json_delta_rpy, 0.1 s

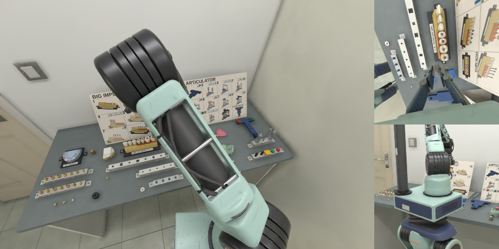R 480 290 150, 0 0 -100, 94 34 0, 16. Base. Camera -1 133 741, 67 -2 -74, -3 -100 0

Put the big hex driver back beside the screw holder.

{"arm": {"position": {"x": -17.1, "y": -11.8, "z": -4.7}, "rotation": {"roll": 0.1, "pitch": 0.2, "yaw": 3.5}, "grip": 0.00}}
